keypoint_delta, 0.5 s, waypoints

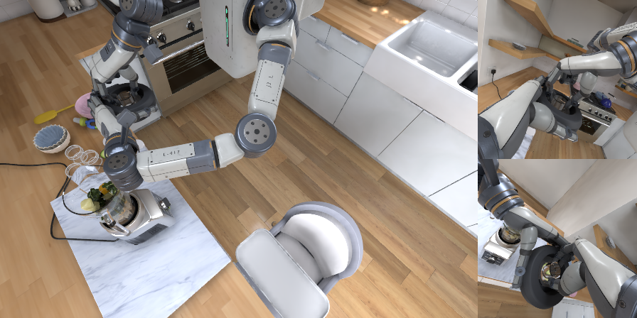R -280 432 438, -8 99 10, -88 -2 -47, 29, tips 14 23 124, 24 67 125, 7 66 125, -10 43 55, -22 42 51. L -262 449 425, 22 40 89, 92 22 -32, 96, tips 24 6 124, 20 -130 107, 4 -131 114, -17 -124 111, -31 -125 83. Camera 1825, 1 86 51, 100 -1 0

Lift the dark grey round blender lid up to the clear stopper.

R499502499488499494514500508t505524493i498488496m499492497r500500500l501499501 L494500500500500500500499501t494526485i501500501m500498493r503493493l500500500
